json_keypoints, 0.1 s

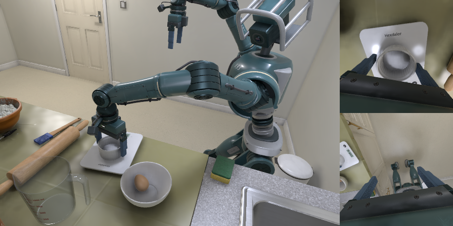R 414 43 1244, 0 0 -100, 0 -100 0, 110. L 487 484 957, 0 -1 -100, 98 -18 0, 104. Camera 134 966 1473, 24 -81 -53, -94 -33 7
{"right": {"points": [414.0, 42.7, 1363.8, 414.0, 107.9, 1243.8, 414.0, -22.1, 1243.7]}, "left": {"points": [487.2, 486.1, 1077.3, 548.5, 473.1, 957.6, 426.3, 495.6, 957.0]}}

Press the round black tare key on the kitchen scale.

{"right": {"points": [413.9, 42.8, 1363.8, 413.9, 108.0, 1243.9, 413.9, -22.0, 1243.7]}, "left": {"points": [486.5, 486.5, 1085.3, 547.7, 473.6, 965.5, 425.5, 496.2, 965.1]}}
